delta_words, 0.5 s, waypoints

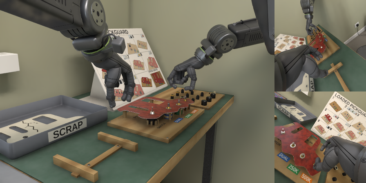R 142 207 775, -14 98 -16, -86 -4 51, 14, tips 14 21 91, 14 58 92, 6 37 62, -8 34 55, -18 33 50. L -38 165 532, 0 100 0, -52 0 -85, 40, tips 13 -13 104, 20 -66 105, 6 -65 105, -8 -34 56, -18 -33 50. Base. Camera 273, 0 26 96, 100 -1 0

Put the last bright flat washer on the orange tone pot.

R right 29 down 28 away 105 tipaway 7 cw 12 tipright 4 open 1t500500500i500501500m500500499r500500499l501500500 L right 0 tipaway 0 close 1t500500500i500501500m500499500r499500500l500500500 B500500500
